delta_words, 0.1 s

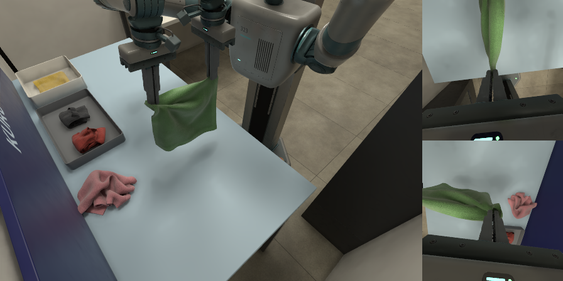R -163 452 503, -10 99 -9, -74 -14 -66, 3. L 4 452 623, 0 100 0, -66 0 75, 4. Base. Camera 765, 0 79 62, 100 0 0

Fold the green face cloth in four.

R right 1 down 3 near 1 tipaway 0 close 3 L right 1 down 3 tipaway 0 close 3 B500500500
